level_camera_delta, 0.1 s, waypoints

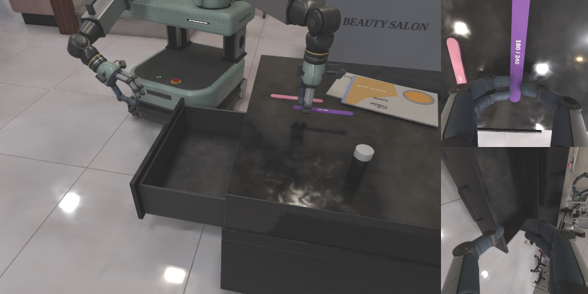R -282 533 896, 74 59 -33, 54 -81 -24, 35, tips 0 -27 146, 12 25 146, -12 25 146. L 247 474 744, 0 100 0, -20 0 -98, 13, tips 0 17 129, 12 -13 130, -12 -13 130. Camera 944, 1 64 77, 100 -1 0

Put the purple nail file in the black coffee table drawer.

R499500501500500501501t500500500i500500500m500500500 L499492500501501500487t500497499i500502499m500502499
